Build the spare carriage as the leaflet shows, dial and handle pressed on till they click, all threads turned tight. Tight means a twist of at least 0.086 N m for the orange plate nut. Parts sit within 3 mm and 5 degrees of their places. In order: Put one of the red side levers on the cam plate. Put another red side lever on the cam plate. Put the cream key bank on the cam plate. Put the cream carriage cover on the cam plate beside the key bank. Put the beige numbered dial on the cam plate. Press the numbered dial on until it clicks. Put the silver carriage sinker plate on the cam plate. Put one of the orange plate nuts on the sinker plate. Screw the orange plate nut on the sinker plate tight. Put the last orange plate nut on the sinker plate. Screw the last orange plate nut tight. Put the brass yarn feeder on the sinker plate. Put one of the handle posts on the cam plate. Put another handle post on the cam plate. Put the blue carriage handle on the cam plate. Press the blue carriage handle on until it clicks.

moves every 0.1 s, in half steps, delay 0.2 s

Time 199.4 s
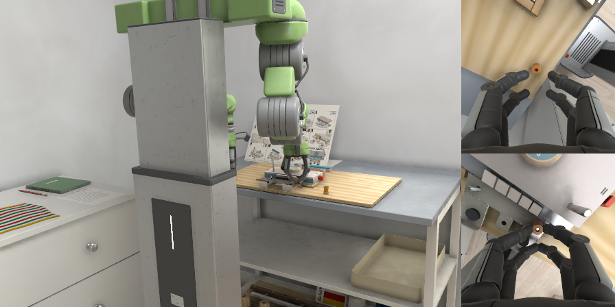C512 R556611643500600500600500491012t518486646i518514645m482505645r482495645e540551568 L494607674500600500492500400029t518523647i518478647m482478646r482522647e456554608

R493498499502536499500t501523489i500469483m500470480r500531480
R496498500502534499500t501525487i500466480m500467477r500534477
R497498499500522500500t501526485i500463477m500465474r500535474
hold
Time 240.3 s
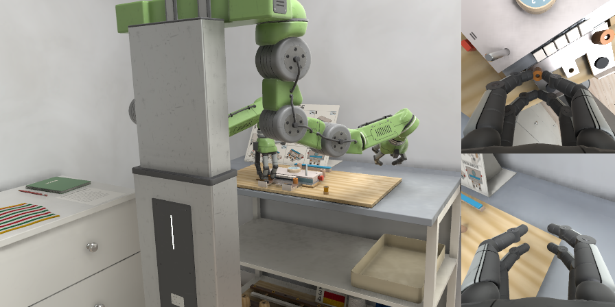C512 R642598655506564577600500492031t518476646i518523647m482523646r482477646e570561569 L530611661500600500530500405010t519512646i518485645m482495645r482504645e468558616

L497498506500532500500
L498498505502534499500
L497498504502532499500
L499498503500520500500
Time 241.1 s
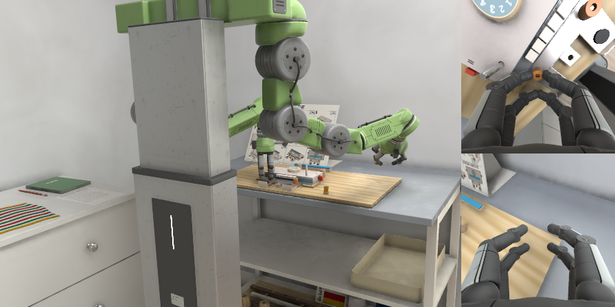C512 R642598655506564577600500492031t518476646i518523647m482523646r482477646e571561569 L529611662500600500501500400011t520512646i518485646m482495645r482505645e468559617

Lt500492497i500511496m500510495r500490495
Lt500501500i500499500m500499500r500501500
Lt500501500i500499500m500499500r500501500
Lt499502500i500498500m500499500r500501500
Li500498500m500499500r500501500
Lt499505500i500495500m500493500r500507500
Lt499508499i500493500m500489500r500512500
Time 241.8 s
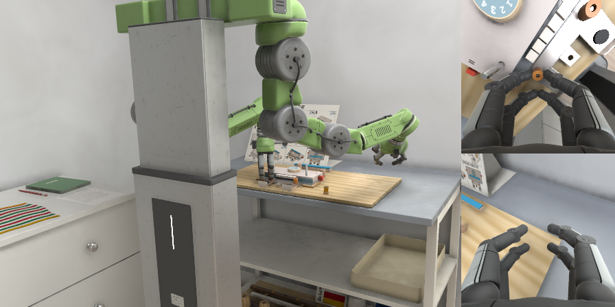C512 R642598655506564577600500492031t518476646i518523647m482523646r482477646e571561569 L530611662500600500501500400017t519516647i518482646m482492646r482508646e468559617

Lt499506500i500495501m500489501
Lt500501500i500499501m500492501r500508501
Li500502500
Lt500499500i500503500
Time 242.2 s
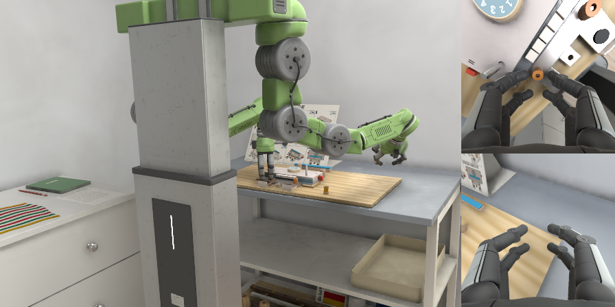C512 R642598655506564577600500492031t518476646i518523647m482523646r482477646e571561569 L530611662500600500501500400028t519521646i518477647m482481646r482519646e468559617

Lr500501500
Lm500499500
hold
R495498498t500502500i500497500m500498500r500503500 L497498499
R482498496496498500500t500504499i500493498m500493498r500507498 L497492499501498497500
R463500495491496500500t500518494i500474490m500475490r500525490 L495484498501498493500t500502500i500498500m500497500r500503500
R434502493482492501500t500502499i500496499m500496499r500504499 L488472500499496487500e481508490
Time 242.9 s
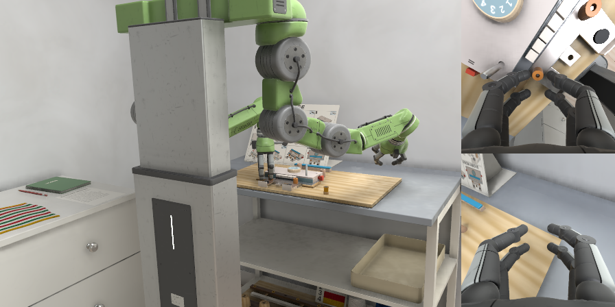C512 R641598655506564576600500492029t518477646i518522647m482523646r482478646e570561569 L529611662500600500501500400025t519521646i518479647m482480647r482520647e468559616

R409502489473490501500t500513495i500482493m500482493r500519493 L479466500501492481500
R396502487468488500500t500492503i500513505m500512505r500487505 L473466501502488474500
R389502486468486500500t500494503r500489504 L470468500503486469500i500499500
R387502485466486501500m500513505 L470472500503484469500
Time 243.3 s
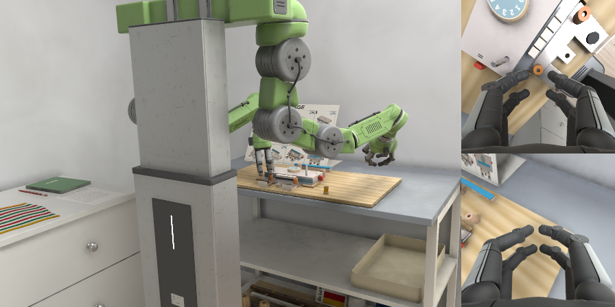C512 R626599653501575566600500498002t518488643i518506642m482508642r482493642e561561568 L527605662511599501506500400028t519523646i518478647m482477647r482523647e461560612

R389504486465486499500i500507502 L474474498502486471500
R389506486465486499500 L481480499504490477500
R388506487465486499500 L488488500504494486500
R388504487466486496500 L494494501
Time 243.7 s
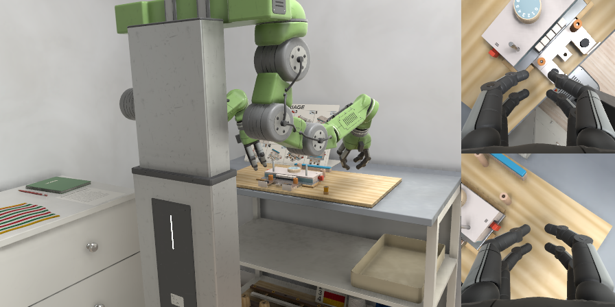C512 R600600649497590543600499509024t518480647i518520646m482520647r482480646e551559566 L522598663535594506517500401029t519523646i518477647m482477647r482523647e452562603

R387506485466486496500 L497496499499500498500
R387506485466486496500
R389506486468486495500
R399510487472488495500
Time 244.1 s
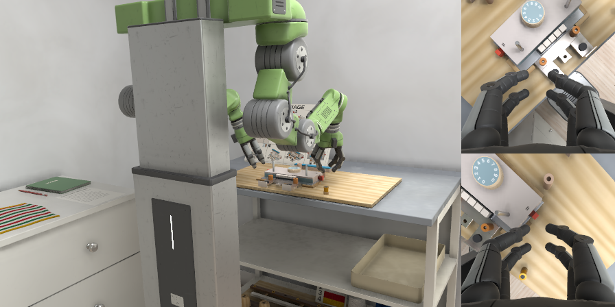C512 R576602646497598519598499519024t518480647i518520647m482520647r482480646e544555566 L521597663537593506518500402029t519523646i518477647m482477647r482523647e451562602

R415516488475490496500
R445516492483494498500 L499500498
R473514497493496499500
R490508499
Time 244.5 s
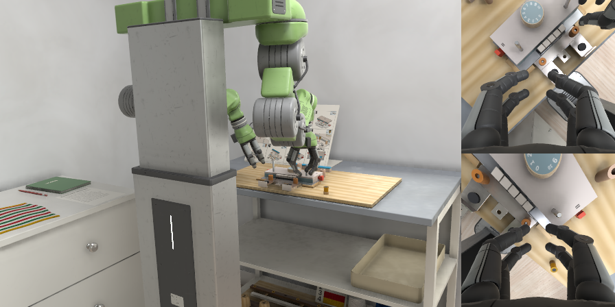C512 R559605643501600501597499526024t518480647i518520647m482520647r482480646e541552568 L521597663537593506518500402029t519523646i518477647m482477647r482523647e451562602

Re502532508
R498500497498500501500
hold
hold
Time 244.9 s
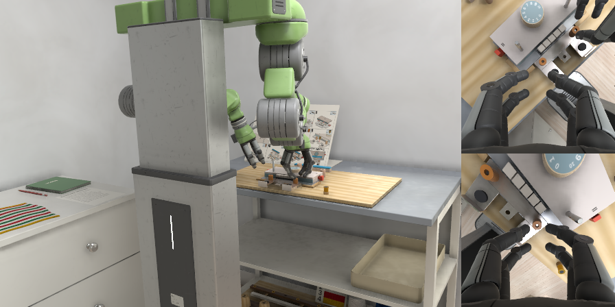C512 R557606643500600500596500526024t518480647i518520647m482520647r482480646e540553569 L521597663537593506518500402029t519523646i518477647m482477647r482523647e451562602

hold
hold
hold
L501500497
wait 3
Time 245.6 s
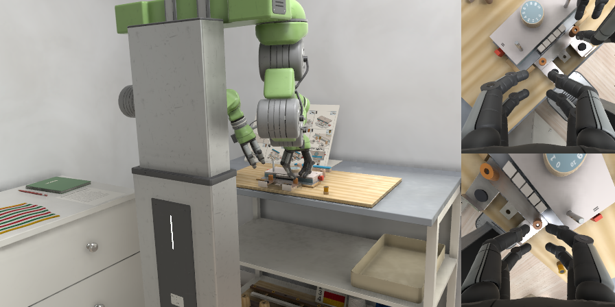C512 R557606643500600500596500526024t518480647i518520647m482520647r482480646e540553569 L521598663537593506518500402029t519523646i518477647m482477647r482523647e451562602

R499508498t500502499i500497499m500497499r500503499
R501518497t500507498i500490497m500490497r500510497
R501522497t500503499i500496499m500496499r500504499
R499518498t500499501i500502501m500502501r500499501
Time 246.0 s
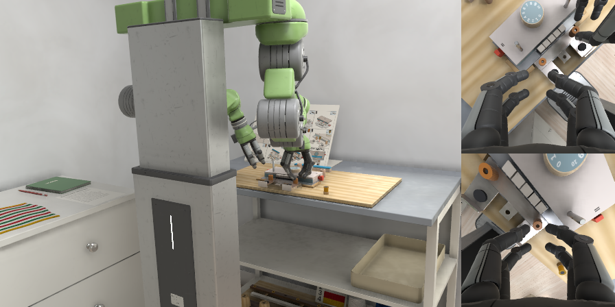C512 R557608643500600500596500527019t518482646i518517646m482517646r482482646e540554569 L521598663537593506518500402029t519523646i518477647m482477647r482523647e451562602

R499510498m500505502
Rt500497501e501530497
R499500498t500499500
Rt500503500i500497500m500497500r500502500e501518497
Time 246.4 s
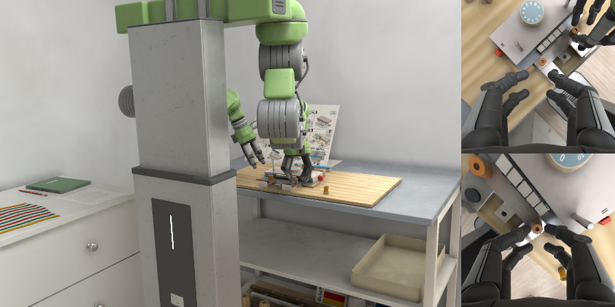C512 R557611643500600500596500526021t518481647i518518647m482518647r482482646e540556569 L521598663537593506518500402029t519523646i518477647m482477647r482523647e451562602

Rt500505500i500495500m500495500r500505500
Rt500505500i500495500m500495500
Rt500505500i500495500m500495500r500505500
Rt500500499i500499500m500495500r500505500
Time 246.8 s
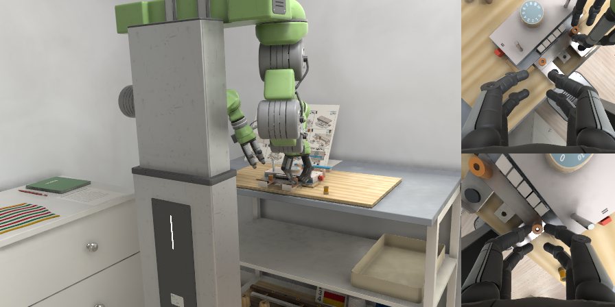C512 R557611643500600500596500527016t518484647i518515647m482515647r482485647e540558569 L521598663537593506518500402029t519523646i518477647m482477647r482523647e451562602

Rm500495500r500505500
Rt500499499m500494500r500505500
Rm500494500r500505500
Rm500494500r500505500
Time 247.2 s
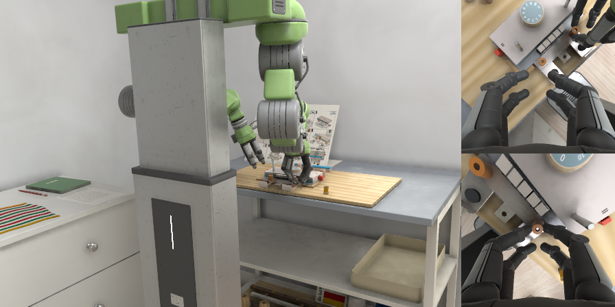C512 R557611643500600500596500526016t518483646i518515647m482509647r482491647e540558569 L521598663537593506518500402029t519523646i518477647m482477647r482523647e451562602

Rt500505499i500491497m500493497r500507497
Rt500516493i500476488m500479487r500521487
Rt500525487i500463478m500467475r500533476
Rt500527485i500461475m500464473r500536474
Ri500461475
hold
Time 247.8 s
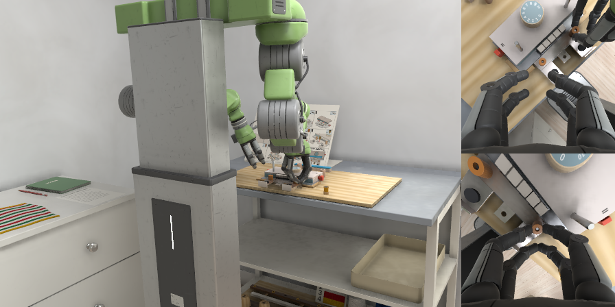C512 R557611643500600500596500526011t518486645i518513646m482504645r482495645e540558569 L521598663537593506518500402029t519523646i518477647m482477647r482523647e451562602

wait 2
R496498497502514499500
R494498497502526499500
R494496497501530502500
R495498498501532502500
R495498498500532500500
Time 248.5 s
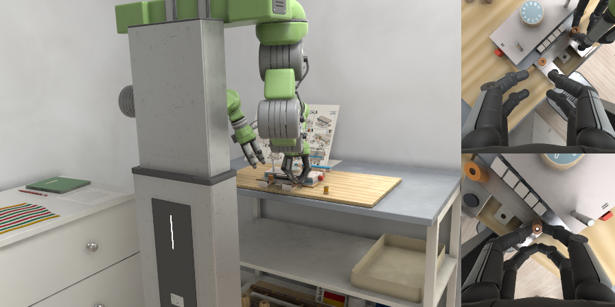C512 R557611643500600500599500512011t518486645i518513646m482504645r482495645e540557568 L521598663537593506518500402029t519523646i518477647m482477647r482523647e451562602

R494496497500532500500
R495498498500532500500
R493498499500532500500
R493496499502532499500
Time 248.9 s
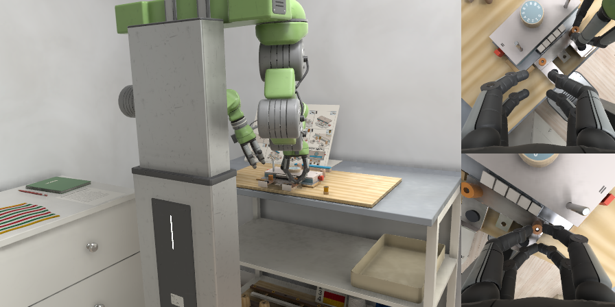C512 R556611643500600500600500491011t517486645i518512646m482504645r482495645e540555568 L521598663537593506518500402029t519523646i518477647m482477647r482523647e451562602

R495498498502530499500
R496498497501520502500
Re500508504
R498498501500502500500
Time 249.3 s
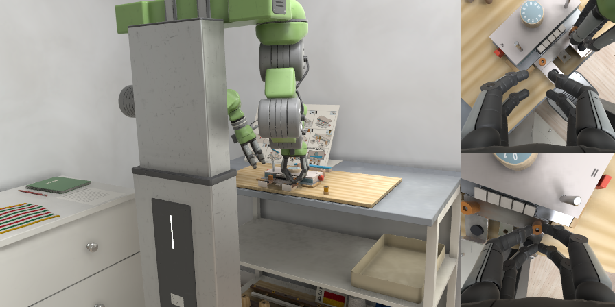C512 R555611643500600500595500469011t517486645i518512646m482504645r482495645e540554567 L521598663537593506518500402029t519523646i518477647m482477647r482523647e451562602

hold
hold
R500500500
Rt502526486i499462476
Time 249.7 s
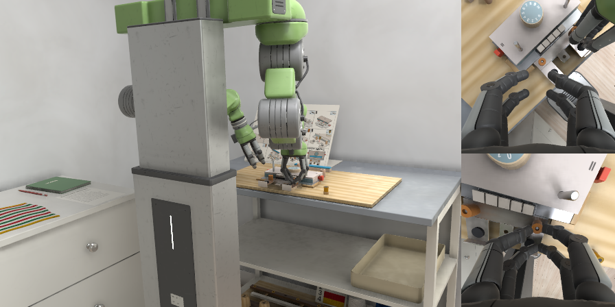C512 R555611643500600500595500468010t517486645i518512646m482504645r482495645e540555568 L521598663537593506518500402029t519523646i518477647m482477647r482523647e451562602

Ri499462476
Ri499462476
Rt501523488i499467480m500469479r500531479
Rt500510496i499485494m500486493r500514493
Rt499500500i500500501m500501500r500499500
Rt500499500i500501500m500502500r500498500
Rt500498500i500501500m500503500r500497500
Rt501498499i500501499m500503499r500497499
R499500498t500496500i500503500m500505500r500495500
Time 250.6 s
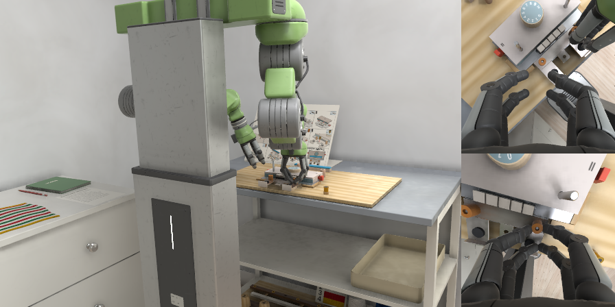C512 R555611643500600500595500468015t517483646i518515647m482507646r482492645e540555568 L521598663537593506518500402029t519523646i518477647m482477647r482523647e451562602

Rt501493501i500506500m500512501r500489501
Rt500495501m500512501r500489501
Rt501498501i500503500
Rt500502500r500496501
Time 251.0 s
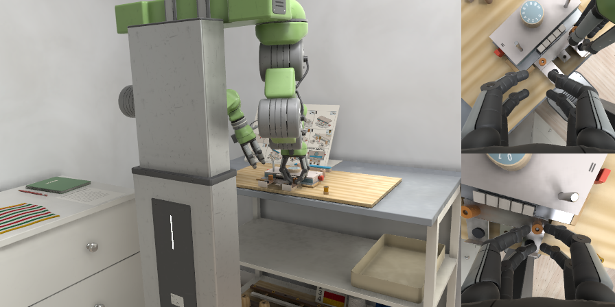C512 R555611643500600500595500468026t518477646i518519647m482516646r482484646e540555568 L521598663537593506518500402029t519523646i518477647m482477647r482523647e451562602

Rm500501500
hold
hold
hold
hold
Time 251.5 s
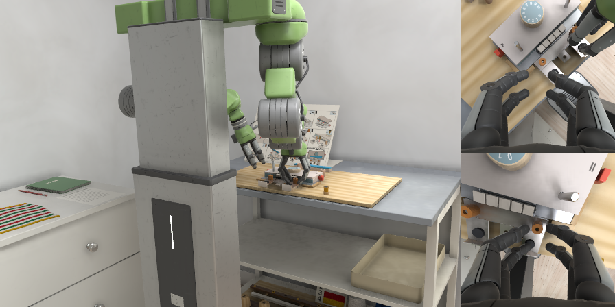C512 R555611643500600500595500468025t518479646i518520647m482520646r482480647e540555568 L521598663537593506518500402029t519523646i518477647m482477647r482523647e451562602

R499500498
hold
R498500497
hold
R499500498
hold
R503490501502500499500
R510478501t500498500i500502500m500502500r500497500
R526458502508498498500t500497500i500503500m500503500r500496500
R545442503513496495500r500497500
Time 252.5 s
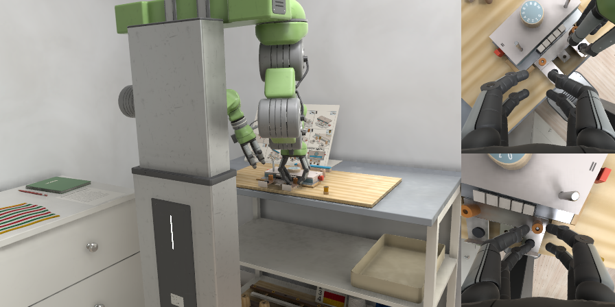C512 R556609643500600501595500468025t518479646i518520647m482520646r482479647e540554568 L521598663537593506518500402029t519523646i518477647m482477647r482523647e451562602

R567444502518494495500 L510500490500498500500
R584454504522494495500 L525500479500496500500
R599472505526494493500 L550500466500494500500
R607488507529492491500 L570500452502492499500
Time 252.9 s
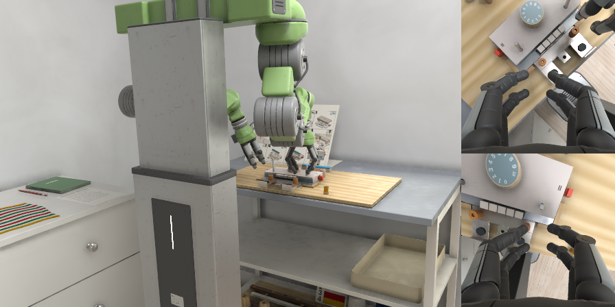C512 R567599644503599511596500471031t518476647i518523647m482523646r482477647e542553565 L523598662537593506519499402029t519523646i518477647m482477647r482523647e451562602

R611498507529492491500 L584500442502490499500
R611500507529492491500 L590500436500488500500
R610500505532492491500 L592500435499488498500
R610500505532492491500 L593500437499488498500
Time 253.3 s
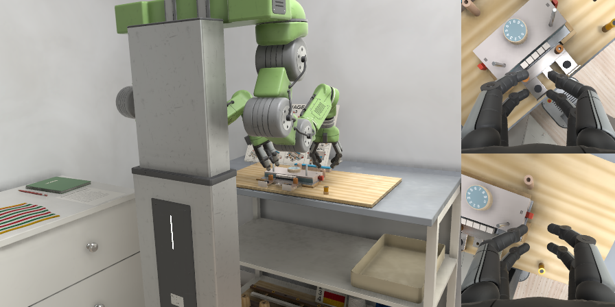C512 R590597646507595531597501477031t518476647i518523647m482523646r482477647e546558564 L538598651536593510525500403029t519523646i518477647m482477647r482523647e455562606

R611502507530492492500 L592502435499490498500
R611502507531492494500 L590502436499490498500
R611502507533492493500 L590502436499488498500
R610504508531492494500 L591500438499488498500
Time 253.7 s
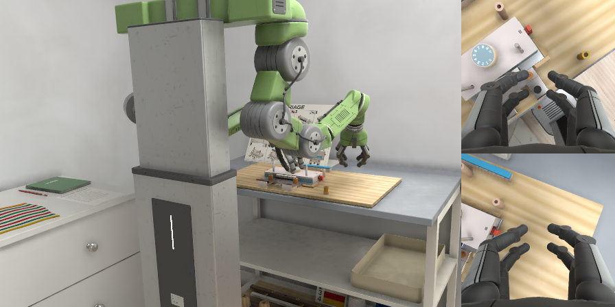C512 R617597648508583555599501484031t518476647i518523647m482523646r482477647e554561566 L561599636535593513534500406029t519523646i518477647m482477647r482523647e467561610

R607504507529492495500 L583502443499490498500
R602502507529492495500 L569510450499492498500
R578500505523494496500 L546512468
R550500504515498498500 L521512484501498497500
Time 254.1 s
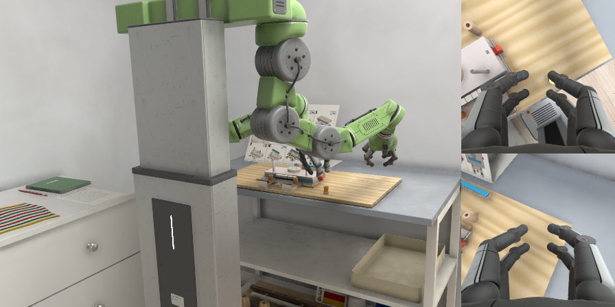C512 R641598650506569572600500491031t518476647i518523647m482523646r482477647e569561568 L579600623534593515542500409029t519523646i518477647m482477647r482523647e482558608

R523498504509500500500 L504508495
L497502499
L496498500500500500500
R496500500
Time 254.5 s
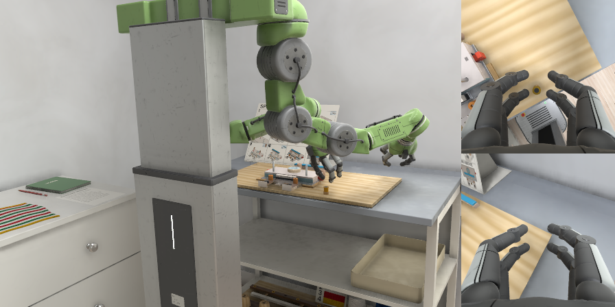C512 R648597651506564577600501492031t518476647i518523647m482523646r482477647e575560569 L583602621534593516543500410029t519523646i518477647m482477647r482523647e485558608

hold
hold
hold
hold
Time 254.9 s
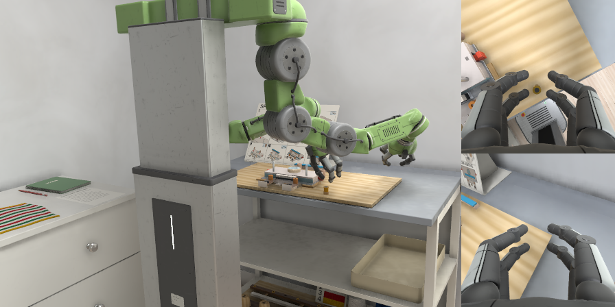C512 R648598651506564577600500492031t518476647i518523647m482523646r482477647e575561569 L582602621534593516543500410029t519523646i518477647m482477647r482523647e485558608

R494496501 L496498500
hold
hold
hold
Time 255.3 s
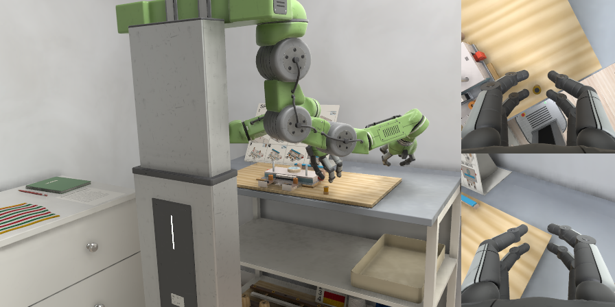C512 R647597651506564577600500492031t518476647i518523647m482523646r482477647e574561569 L582602621534593516543500410029t519523646i518477647m482477647r482523647e485558608

L497510502
L497522502
L496532500
L497534499
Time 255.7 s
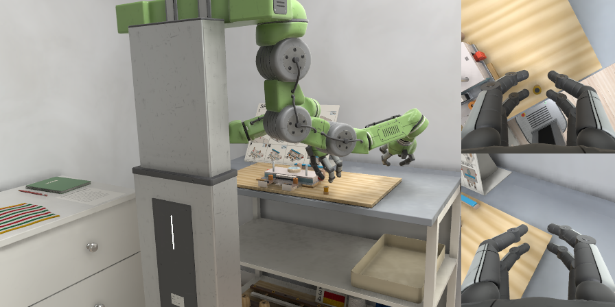C512 R648597651506564577600500492031t518476647i518523647m482523646r482477647e574561569 L582605622534593516543500410029t519523646i518477647m482477647r482523647e485559608

L497528499
L498516501
L497508499
hold
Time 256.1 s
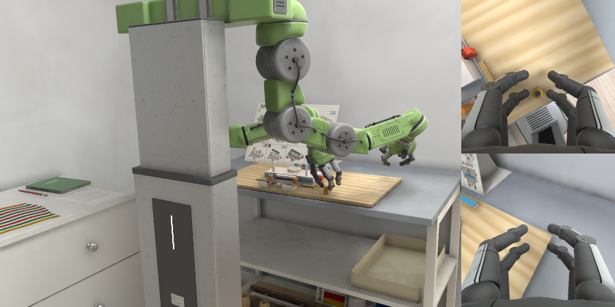C512 R648597651506564577600500492031t518476647i518523647m482523646r482477647e574561569 L582611622534593516543500410029t519523646i518477647m482477647r482523647e484561608

hold
Lt500498500i500503500m500503500r500497500
Lt500495500i500506500m500505500r500495500
Lm500505500r500495500
Lt500495500i500506500m500505500r500495500
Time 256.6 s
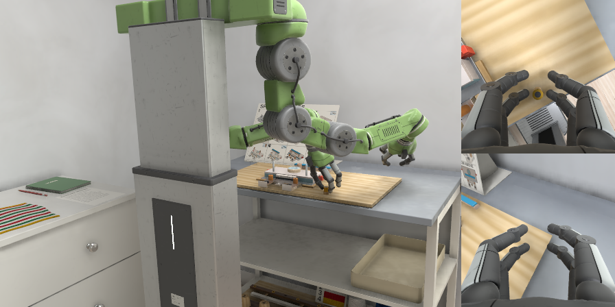C512 R647597651506564577600500492031t518476647i518523647m482523646r482477647e574561569 L582611622534593516543500410025t519521646i518479647m482479647r482521647e484561608

Lt500496500i500505500m500505500r500495500
Lt500491497i500515495m500514495r500485495
Lt500499500i500502500m500502500r500498500
Lt500492497i500513495m500513495r500487495
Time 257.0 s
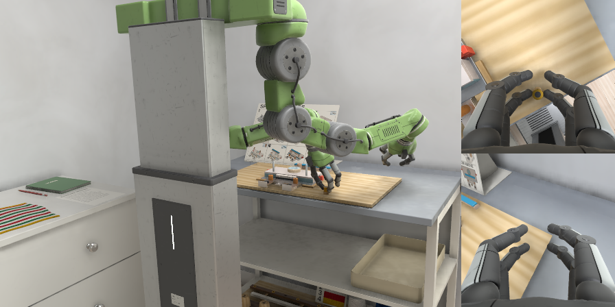C512 R648597651506564577600500492031t518476647i518523647m482523646r482477647e574561569 L582611622534593516543500410011t519514646i518487646m482485646r482514646e484561608

Lt500503502i500494502m500500501r500501501
hold
Lt500504502
hold
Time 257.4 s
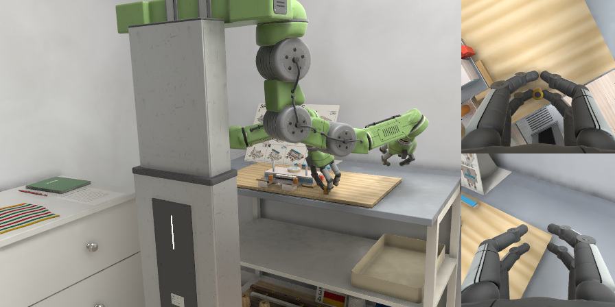C512 R648597651506564577600500492031t518476647i518523647m482523646r482477647e574561569 L582611622534593516543500410007t519513646i518490645m482485647r482515647e484561608

hold
L497494499r500499499
L497486499m500502499
L497474499
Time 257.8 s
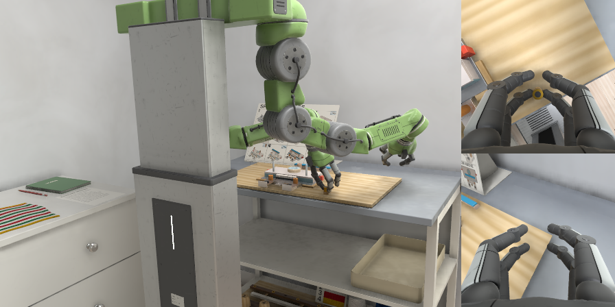C512 R648597651506564577600500492031t518476647i518523647m482523646r482477647e574561569 L582610622534593516543500410012t519514647i518486646m482485647r482515647e484561608

L495468503
L482468512500502500500
L465474524500506500500r500498500
L443484538500512500500m500502500
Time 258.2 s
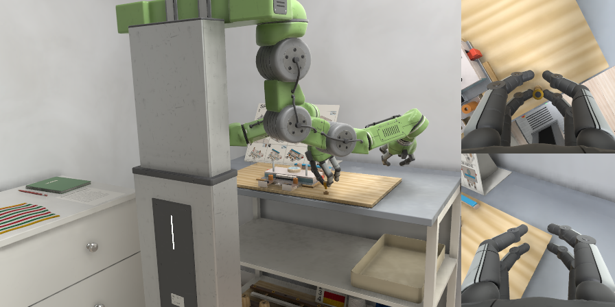C512 R648597651506564577600501492031t518476647i518523647m482523646r482477647e574561569 L581605623534593516542500409012t519514647i518486646m482485647r482515647e483559608

L426494552498516501500
L417498560498516501500r500497499
L415500561500516500500
L413502562501518502500m500502499
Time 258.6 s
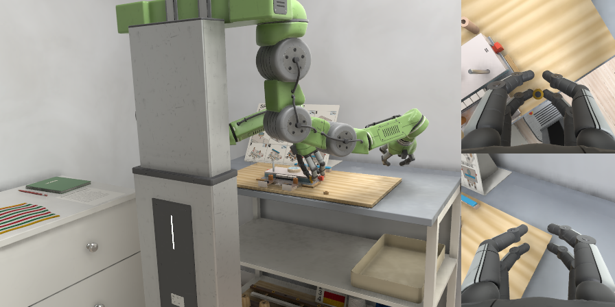C512 R647597651506564577600500492031t518476647i518523647m482523646r482477647e574561569 L565603635536593511531499405012t519514647i518486646m482485647r482515647e470560610

L417504560501516502500
L426508552501514502500
L439512543501512502500r500497499
L462514526
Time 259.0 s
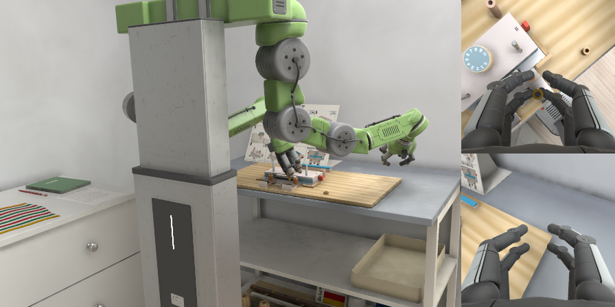C512 R647597651506564577600500492031t518476647i518523647m482523646r482477647e574561569 L550604646537593507521499402012t519514647i518486646m482485647r482515647e459561608

L482514512500502500500m500503499
L491508505
hold
hold
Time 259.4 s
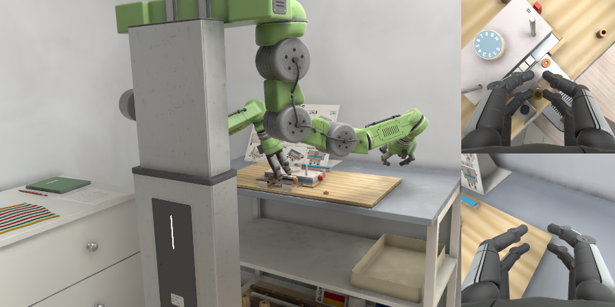C512 R647597651506564577600500492031t518476647i518523647m482523646r482477647e574561569 L544607650537593506517499402012t519514647i518486646m482485647r482515647e456562607

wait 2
L499500498
L499502498502502499500
L498504501m500503498
L498506501r500496498
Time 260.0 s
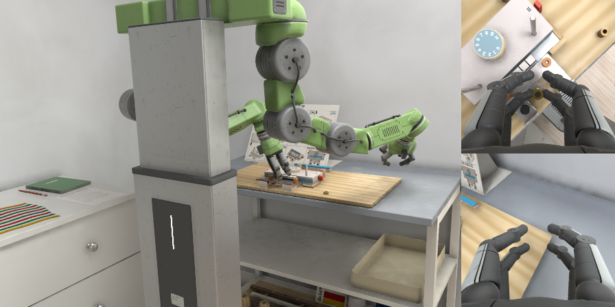C512 R647597651506564577600500492031t518476647i518523647m482523646r482477647e574561569 L545607650537593506517500401012t519514647i518486646m482485647r482515647e456562607

L497508499
L497508499m500503499
L497506499r500497499
L497506499
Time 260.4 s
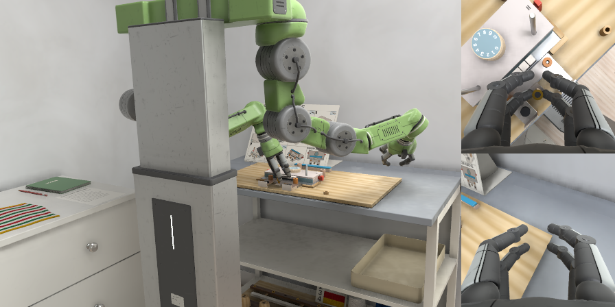C512 R647597651506564577600500492031t518476647i518523647m482523646r482477647e574561569 L545609650537593506517500401012t519514647i518486646m482485646r482514646e456563607

hold
Lm500504499
hold
Lm500504500
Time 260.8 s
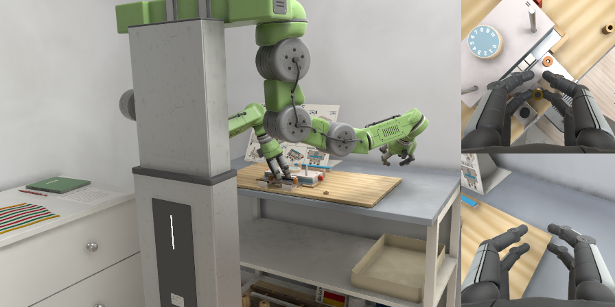C512 R647597651506564577600500492031t518476647i518523647m482523646r482477647e574561569 L544610650537593506517500401012t519514647i518486646m482485646r482514646e456563607

Lr500497500
L499500498
L499502498m500504499
L497504499
